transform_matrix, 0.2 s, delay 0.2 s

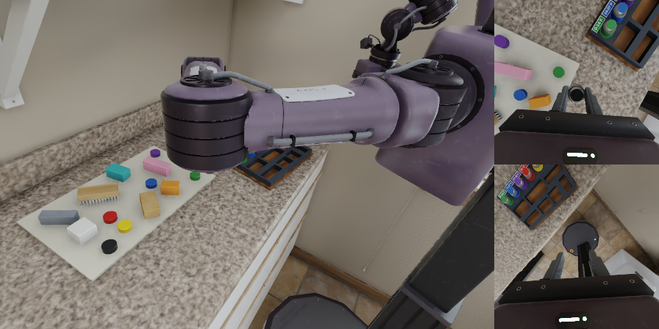R 268 -78 291, 0 0 -100, -39 -92 0, 48. L 473 283 107, 18 -23 -96, -78 -62 0, 30. Base. Camera -37 670 577, 56 -59 -59, -65 -75 13
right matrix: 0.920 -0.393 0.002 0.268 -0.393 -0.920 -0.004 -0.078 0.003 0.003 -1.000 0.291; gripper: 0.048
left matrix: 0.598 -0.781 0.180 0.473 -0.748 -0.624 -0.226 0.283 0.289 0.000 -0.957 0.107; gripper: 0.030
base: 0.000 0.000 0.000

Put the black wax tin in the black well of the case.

right matrix: 0.920 -0.392 0.002 0.268 -0.392 -0.920 -0.003 -0.078 0.003 0.002 -1.000 0.291
left matrix: 0.500 -0.853 0.150 0.496 -0.815 -0.522 -0.252 0.182 0.293 0.004 -0.956 0.113; gripper: 0.001
